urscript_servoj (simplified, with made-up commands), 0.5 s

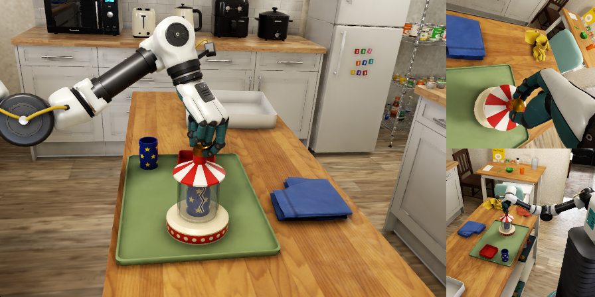R joints 43 26 76 -5 -106 57, 527 -489 206, -4 17 -99, 27 -95 -17, 23, tips 16 21 125, 24 58 126, 6 61 125, -10 40 66, -21 39 59. Torso joints 416. Base. Camera 83 -1068 535, 59 69 -41, 77 -63 6
servoj([0.7535, 0.4472, 1.3180, -0.0795, -1.8510, 0.9862])
rq_move(193)
set_thumb([0.016, 0.021, 0.125])
set_index([0.024, 0.058, 0.126])
set_middle([0.006, 0.061, 0.125])
set_ring([-0.010, 0.040, 0.066])
set_little([-0.021, 0.039, 0.059])
set_torso([0.416])
set_base([0.000, 0.000, 0.0000])

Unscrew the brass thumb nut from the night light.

servoj([0.6559, 0.6591, 1.4480, 0.5541, -1.6524, 0.0939])
rq_move(240)
set_thumb([0.016, 0.039, 0.121])
set_index([0.022, 0.050, 0.123])
set_middle([0.006, 0.054, 0.123])
set_ring([-0.010, 0.040, 0.063])
set_little([-0.021, 0.039, 0.056])
set_base([0.000, 0.000, 0.0001])
